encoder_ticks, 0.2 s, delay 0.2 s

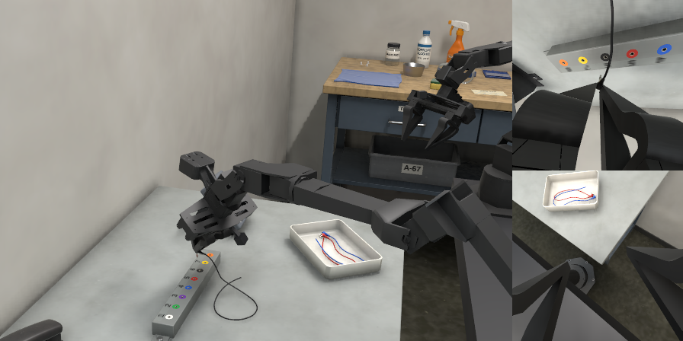R joints 37 -30 130 8 46 164, 297 -267 1030, 39 42 -82, 75 -66 2, 66. L joints 28 50 43 0 52 -1, 662 146 922, 50 -27 -82, 48 88 1, 5. Camera 350 1075 1440, 21 -91 -36, -97 -24 4
2467,1708,3525,2141,2573,3914,66,2370,2619,2536,2048,2644,2041,5

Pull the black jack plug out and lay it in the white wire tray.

2467,1708,3525,2141,2573,3914,66,2381,2553,2595,2080,2596,2016,0
